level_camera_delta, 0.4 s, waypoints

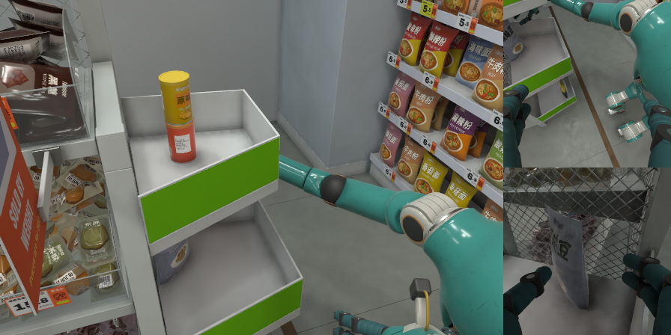R -184 794 991, -75 29 -60, -63 0 78, 82, tips 0 -50 145, 12 49 147, -12 49 147. L 194 523 356, 5 68 73, 100 2 -8, 126, tips 0 75 145, 12 -74 147, -12 -74 147. Camera 963, 0 57 82, 100 1 0

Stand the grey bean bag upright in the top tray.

R486502480501503499499t500502500i500498500m500498500 L500500500500500500500
